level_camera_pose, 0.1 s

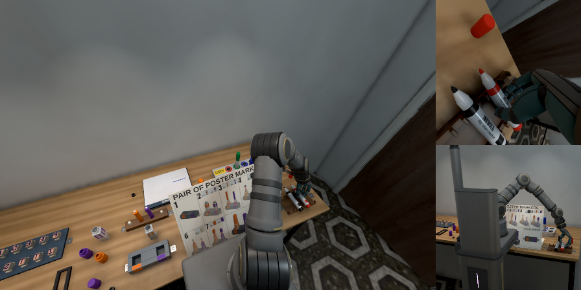R 396 731 412, -11 92 -37, 90 25 35, 15, tips 12 23 104, 20 50 105, 6 51 105. Base. Camera 762, 0 69 72, 100 0 0
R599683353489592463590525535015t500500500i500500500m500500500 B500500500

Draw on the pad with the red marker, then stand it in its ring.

R596678354485592463591527531000t501511497i499495498m500496498
